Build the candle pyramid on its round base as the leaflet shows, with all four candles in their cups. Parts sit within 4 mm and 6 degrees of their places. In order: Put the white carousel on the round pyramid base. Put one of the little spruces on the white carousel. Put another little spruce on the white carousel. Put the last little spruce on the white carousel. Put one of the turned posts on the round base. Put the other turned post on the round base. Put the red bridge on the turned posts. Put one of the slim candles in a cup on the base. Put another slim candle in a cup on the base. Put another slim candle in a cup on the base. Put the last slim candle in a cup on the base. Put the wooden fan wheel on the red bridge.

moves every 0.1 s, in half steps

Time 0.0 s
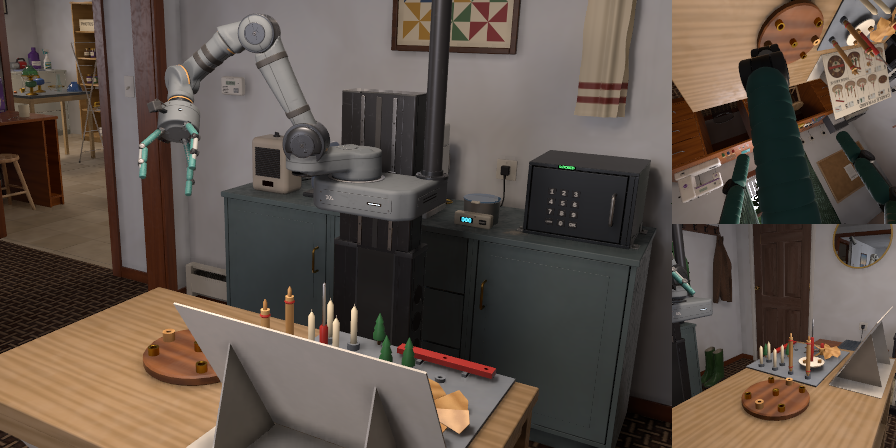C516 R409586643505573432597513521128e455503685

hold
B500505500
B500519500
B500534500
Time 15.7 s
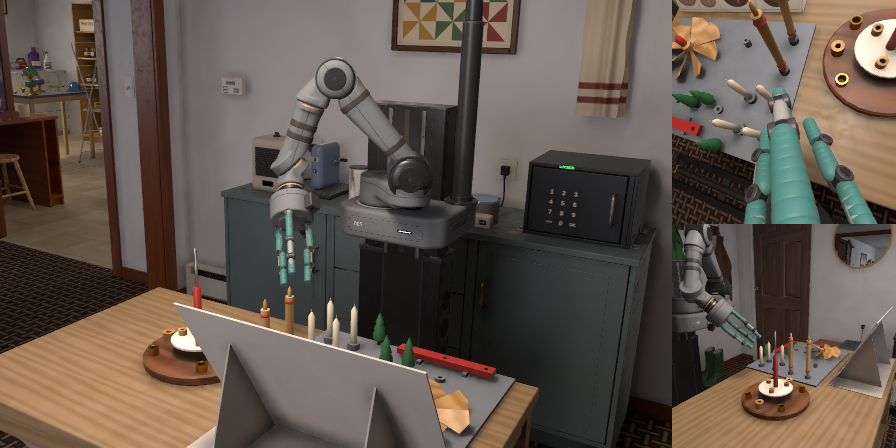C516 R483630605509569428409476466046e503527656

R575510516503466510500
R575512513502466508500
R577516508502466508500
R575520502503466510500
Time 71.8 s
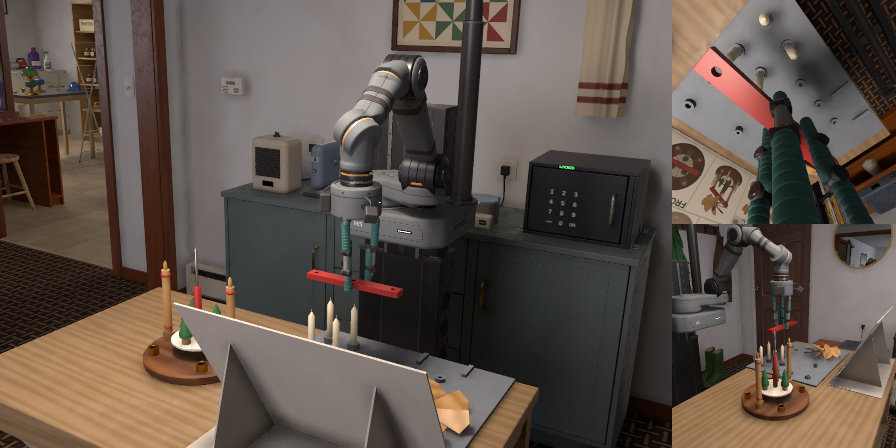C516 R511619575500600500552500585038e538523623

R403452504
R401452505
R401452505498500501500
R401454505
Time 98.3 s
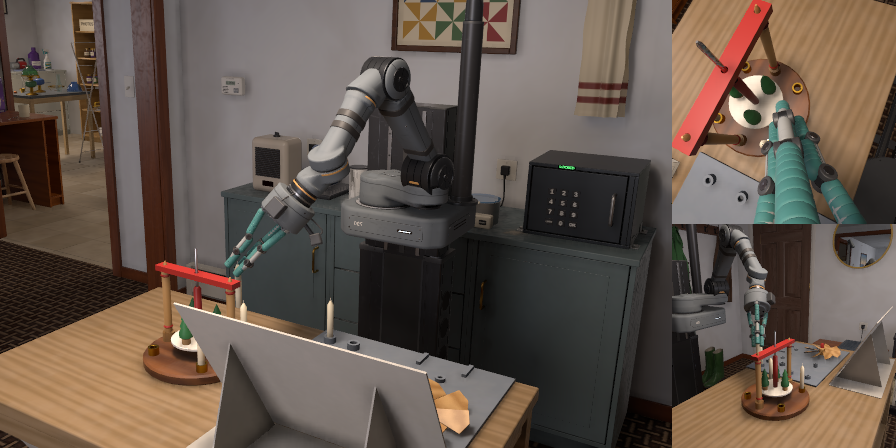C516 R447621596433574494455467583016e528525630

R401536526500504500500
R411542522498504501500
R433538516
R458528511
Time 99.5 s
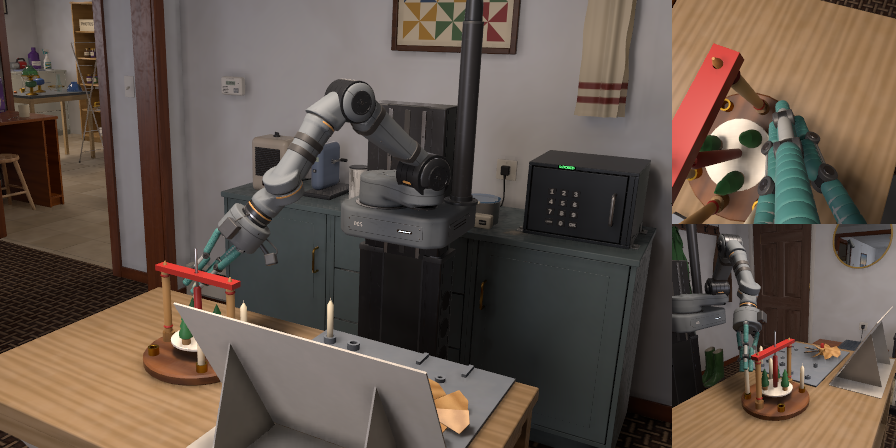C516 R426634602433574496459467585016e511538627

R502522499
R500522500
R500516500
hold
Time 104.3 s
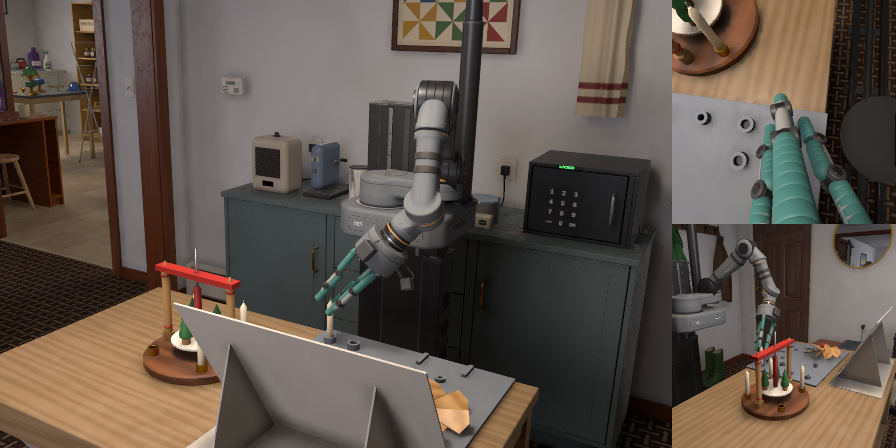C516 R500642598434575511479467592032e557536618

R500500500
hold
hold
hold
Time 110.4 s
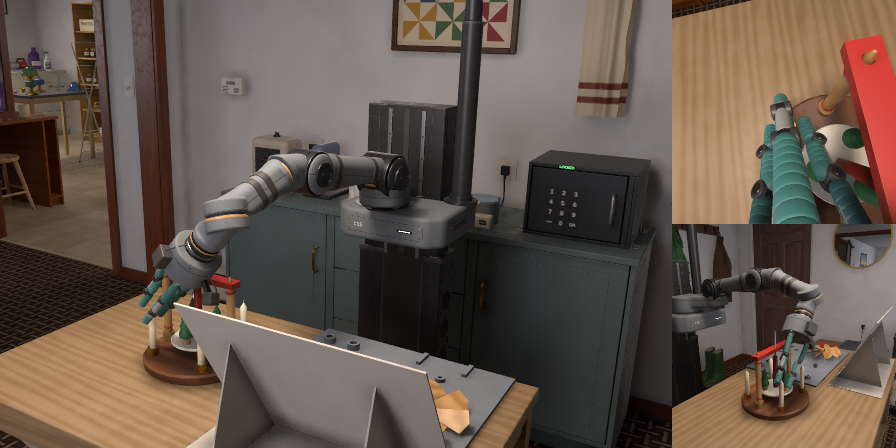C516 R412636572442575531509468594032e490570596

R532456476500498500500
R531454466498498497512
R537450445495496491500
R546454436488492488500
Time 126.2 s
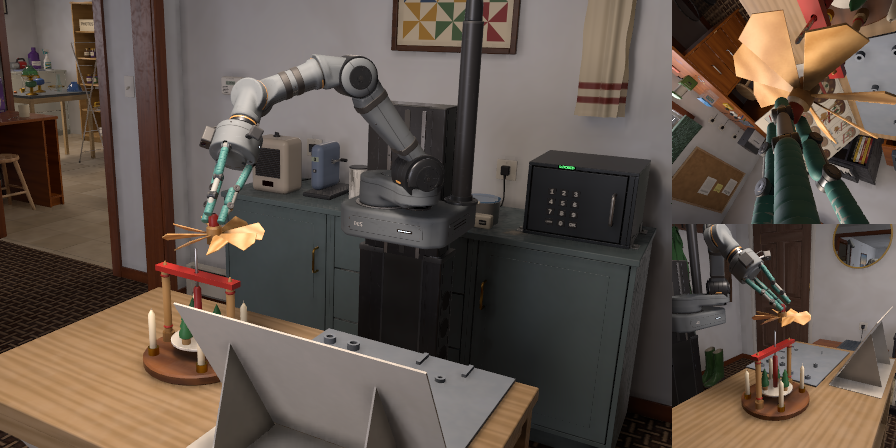C516 R442587574481569430520572566023e513525643

R432504531
R454506520
R477506509
hold
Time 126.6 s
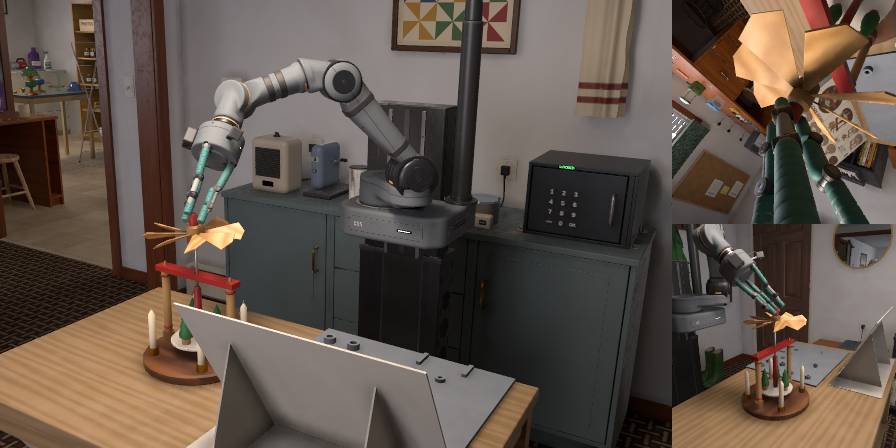C516 R433588578480568430520573565023e505527643

hold
hold
hold
hold
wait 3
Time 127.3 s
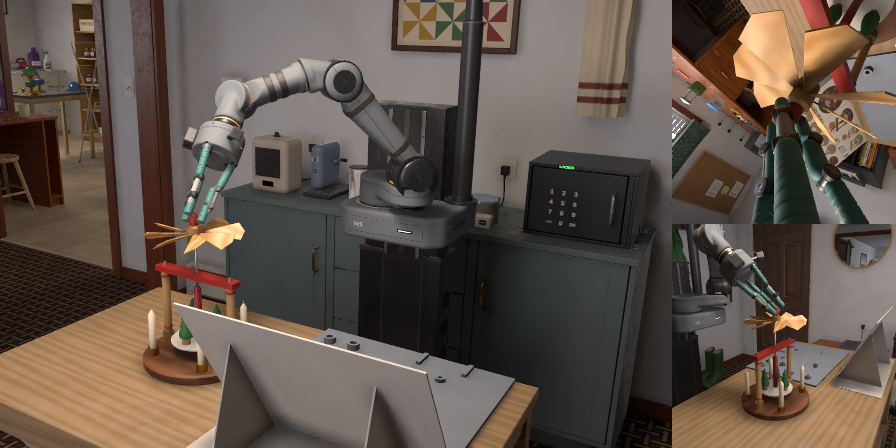C516 R433588578479568430520573565023e505527643

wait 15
R502504503
R501508506500496500500
R500510504
R498512501
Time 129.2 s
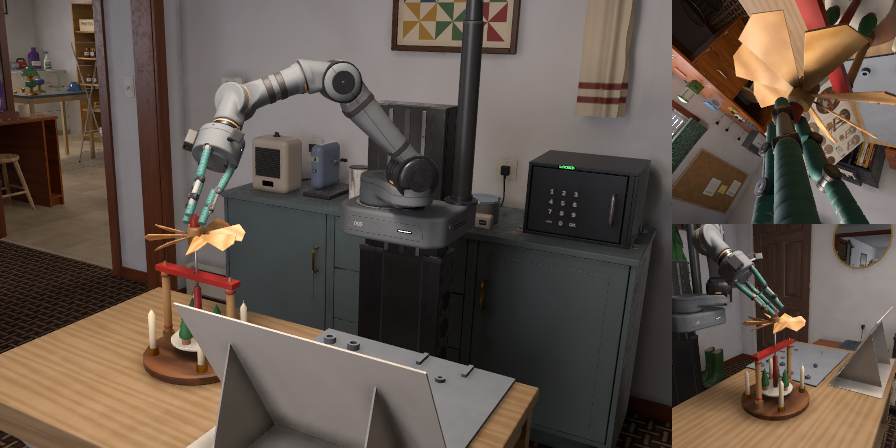C516 R434589578481568430519573566023e504528644

R500516500
R502520499
R500524500
R498524501
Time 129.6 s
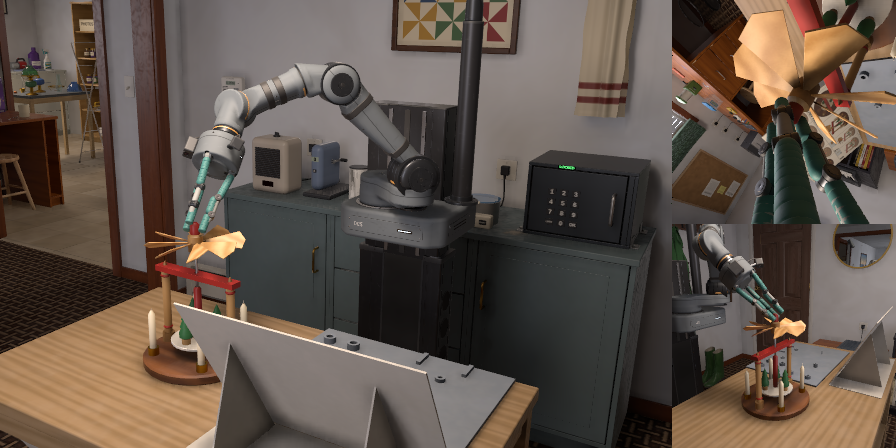C516 R434593578481568430519573566023e504529643

R501516502
R501506502
hold
hold
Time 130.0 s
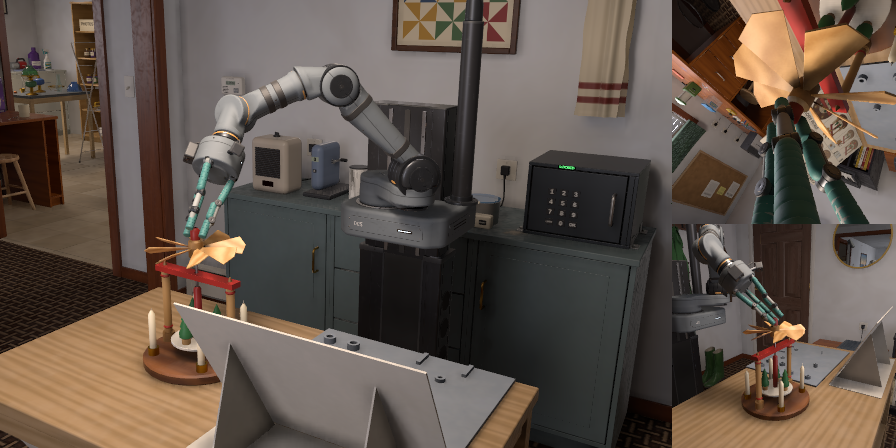C516 R434596579481568430519573566023e503530643

hold
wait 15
R500500500501500502517
hold
hold
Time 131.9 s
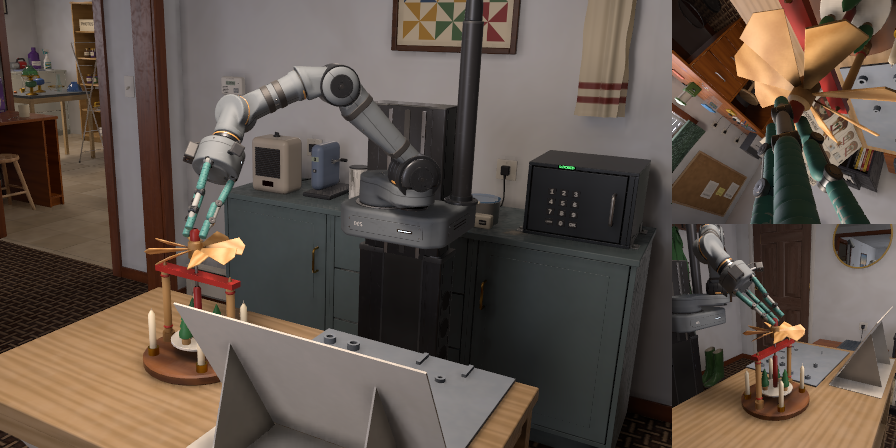C516 R433596578480569430519573566026e504530643

hold
hold
hold
R502496503
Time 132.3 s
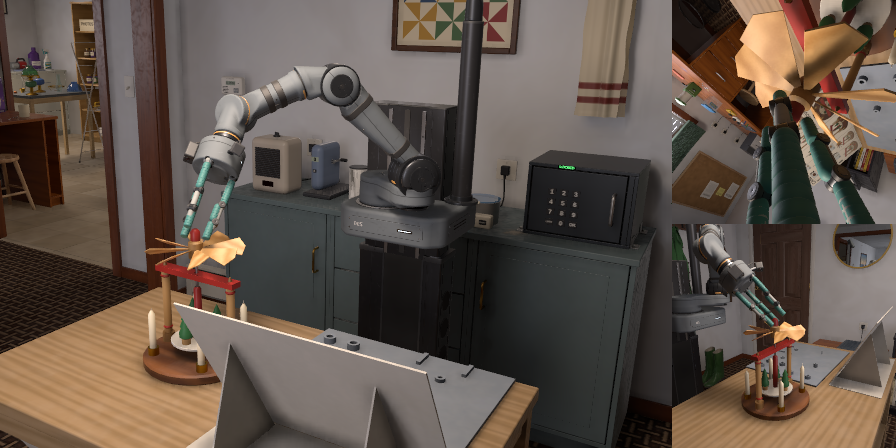C516 R434596579480569430519573566040e504530643

R504484514
R507472528
R511460542
R514450552
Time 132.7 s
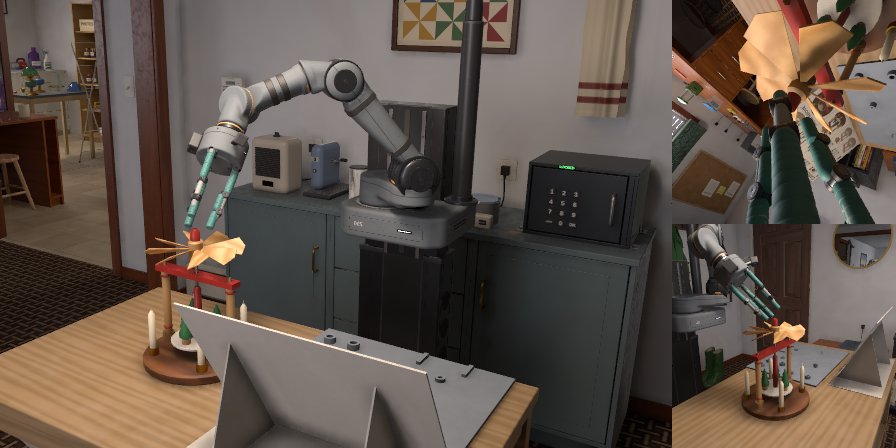C516 R435590584480568430519573566040e507526646

R515444556
R516444558
R514448555
R512456544
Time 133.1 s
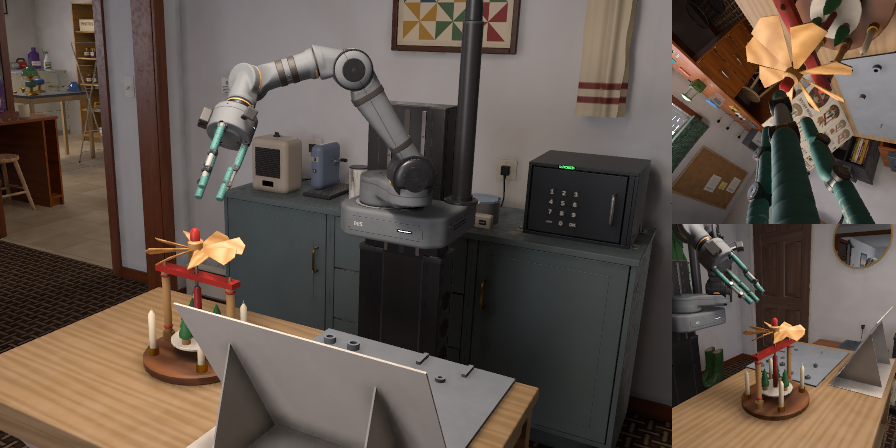C516 R438579595479568430519573566040e512521652

R508468533
R505480520
R502490511
hold
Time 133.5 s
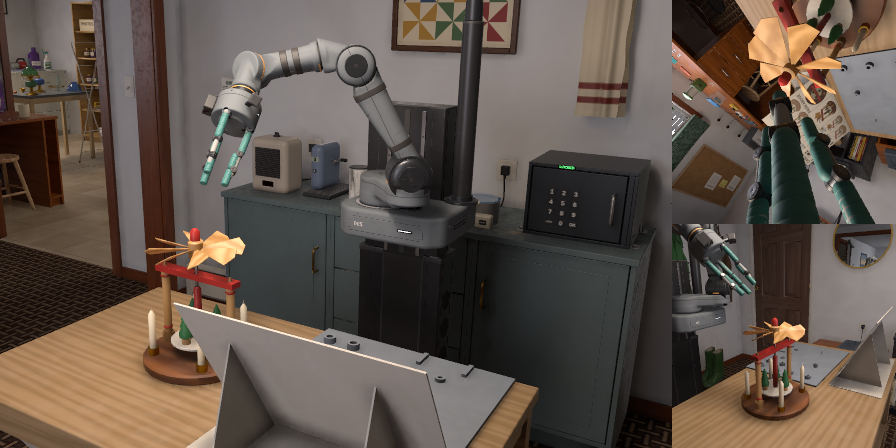C516 R440573601480569430519573566040e514519653

hold
hold
hold
hold
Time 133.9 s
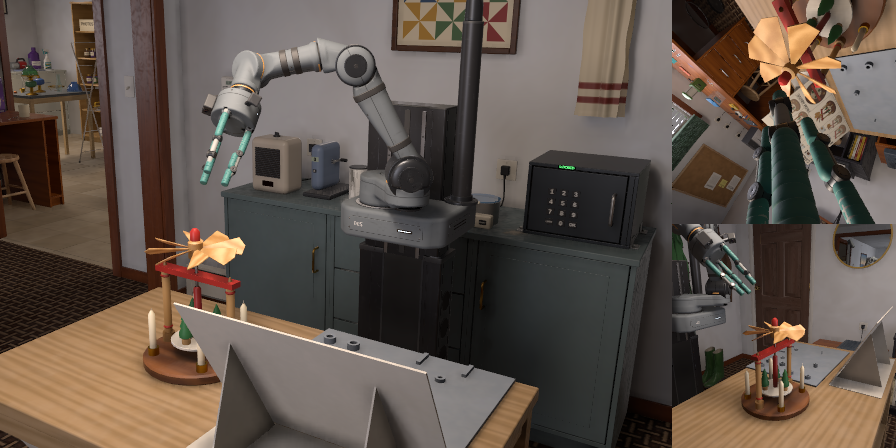C516 R440573601480569430519573566040e514519653

hold
hold
hold
hold
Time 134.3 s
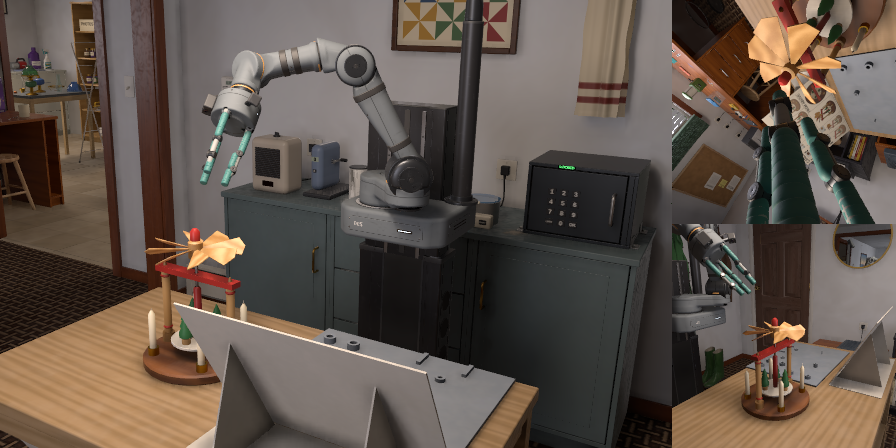C516 R440573601480569430519573566040e514519653

done
